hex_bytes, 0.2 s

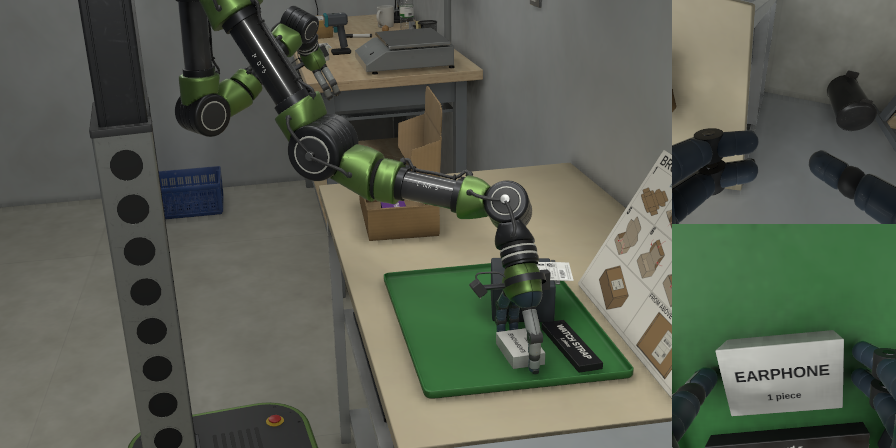R 269 748 1258, 0 100 0, -16 0 99, 107, tips 0 -63 145, 12 62 147, -12 62 147. L -42 544 2251, 38 92 9, -23 0 97, 35, tips 0 26 129, 12 -26 130, -12 -25 131. Base. Camera 1589, -2 38 93, 100 5 0

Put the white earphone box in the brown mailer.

8008008008008008003B48008508018007BC8018007BC801800800800800800800B89800800800800800800800800800800800800
